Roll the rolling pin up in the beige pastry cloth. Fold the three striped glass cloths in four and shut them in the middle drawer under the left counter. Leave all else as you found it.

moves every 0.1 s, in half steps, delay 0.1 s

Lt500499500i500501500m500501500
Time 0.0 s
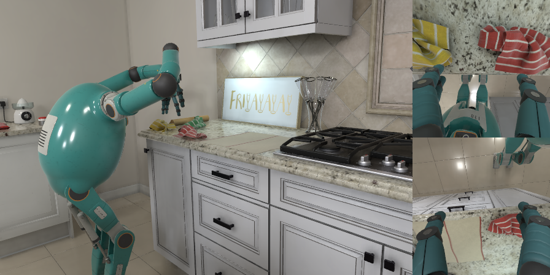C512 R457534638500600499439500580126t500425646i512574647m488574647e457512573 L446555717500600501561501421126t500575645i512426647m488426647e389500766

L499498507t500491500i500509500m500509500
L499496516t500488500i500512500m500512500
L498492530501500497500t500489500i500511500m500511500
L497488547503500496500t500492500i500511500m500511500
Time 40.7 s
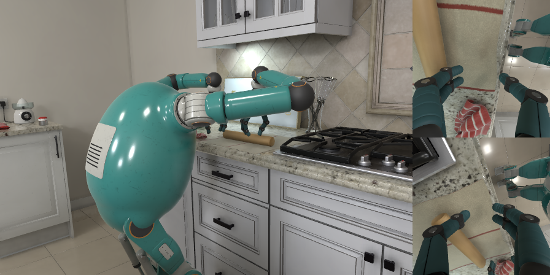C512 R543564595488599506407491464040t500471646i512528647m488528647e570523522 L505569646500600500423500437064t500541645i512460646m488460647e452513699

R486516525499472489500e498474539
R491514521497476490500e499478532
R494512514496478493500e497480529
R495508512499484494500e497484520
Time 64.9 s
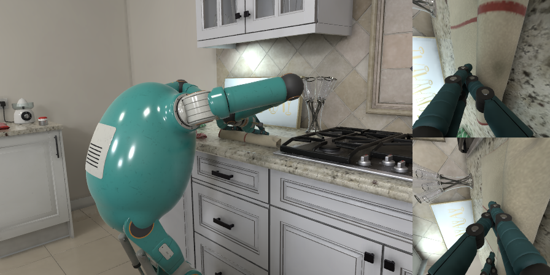C512 R563566630572535560473594478000t500519645i512521658m488518657e569517547 L531576658557567547449574457000t500476642i512475657m488475658e462521695

R485500490m500483496 L487500489t500478482
R484500486m500481495 L484500486t500477480
R484498486m500480495 L484498486t500475478m500511499
R485498488i500489498m500480495e496486509 L486496487t500474477m500511499
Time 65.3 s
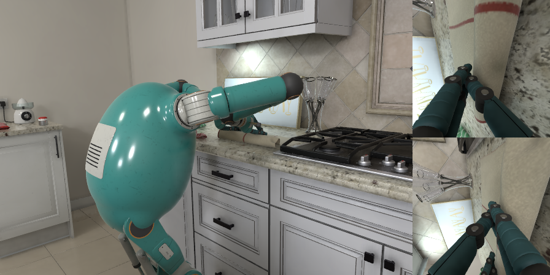C512 R560566627572535560473594478000t500519645i512521658m488517657e569516547 L529576656557567547449574457000t500475641i512474657m488474658e463521695

R485500488i500488498m500479495e490466519 L486498487t500482486m500512499
R468508499499494503500i500487497m500478494e472430546 L487498489t500487490
R457518509498490505500m500476493e437384586 L489500492t500489492m500512499e504492495
R478518501496496505500i500487497m500475493e397352600 L494498497
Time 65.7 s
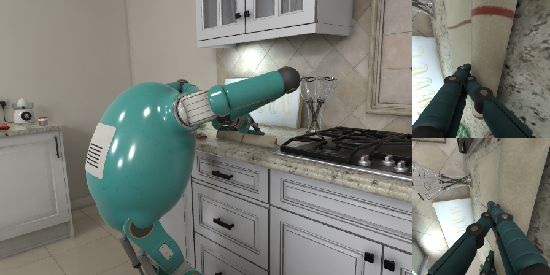C512 R557565625572535561473594478000t500519645i512519657m488517657e566508553 L526576654557567547449574457000t500474640i512473658m488473658e464521694

R515504485496506500500t500518488i500488497m500475492e383358578 L495500498m500512499
R525500482497508499500t500521486i500488497m500475492e424424540 L497502499m500510499
R515500490499506498500t500524484i500487497m500479494e475478513
Rt500519487m500491498e496496505 L504498498t500486490m500512499
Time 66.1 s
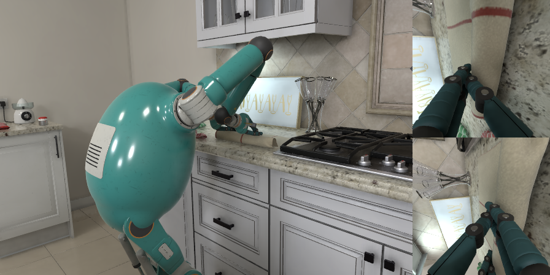C512 R555565624571535561474594478000t500518645i512515656m488514656e546482568 L524576653557567547449574457000t500475641i512474657m488474658e465520694

Rt500518488i500485496m500495499 Lt500484488m500513499
Rt500520487i500484496 Lt500485489m500512499
Rt500518488i500483496 Lt500487491m500511499
R500504500t500516490i500482496 Lt500488491m500510499
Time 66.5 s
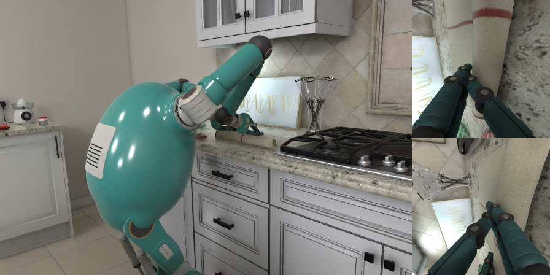C512 R556565624572534560474594478000t500519645i512516657m488517657e546482568 L524575653557567547449574457000t500475641i512475657m488475658e465520694

Ri500481495m500491498
R501504502t500515490i500479494m500489498 L504500503t500488491
R505504504i500477494m500489498e512510493 L506500506t500485489m500511499
R510504511i500478494m500488498e519514488 L512502510t500483487m500512499
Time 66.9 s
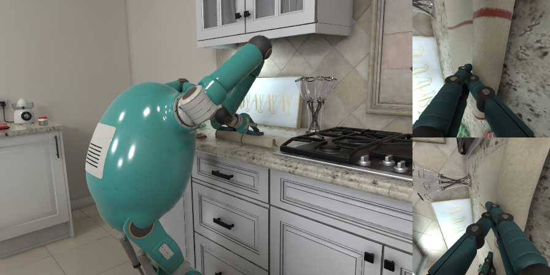C512 R556565624572534560474594478000t500519645i512516657m488516657e546482568 L525575653557567547449574457000t500476642i512475657m488475658e465520694

R517504516t500517489i500477494m500485497e519514488 L516504514t500484489
R522504520t500517489i500475492m500484496e523518483 L521504518t500486490m500511499
R523506522i500474492m500485497e530524480 L524502519t500485489m500510499
R526506523i500481495m500484496e532530479 L524504519t500486490
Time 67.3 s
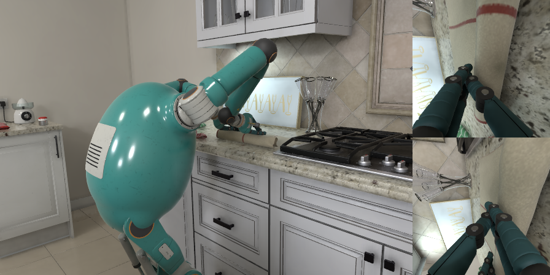C512 R560566627572535560473594478000t500518645i512514656m488515657e550485565 L528576656557567548449574457000t500476642i512475657m488475658e463520695

R525504521t500517489i500480494m500483496e531530477 L524502519
R523504522i500479494e525526482 L525506521t500487491
R523504522m500485496e513514491 L523504522
R523504522i500477493e504510500 L523502522
